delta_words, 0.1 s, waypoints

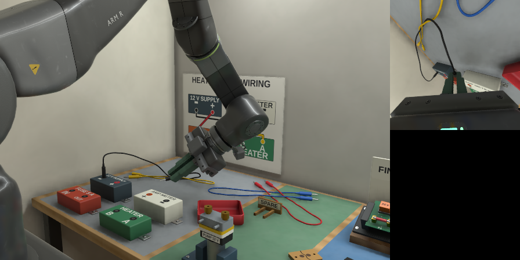R -49 281 843, -76 64 13, 36 57 -74, 7. Base. Camera 347, 0 20 98, 100 0 0

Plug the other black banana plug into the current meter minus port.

R left 1 up 15 near 5 tipaway 13 ccw 1 tipright 2 close 7 B500500500
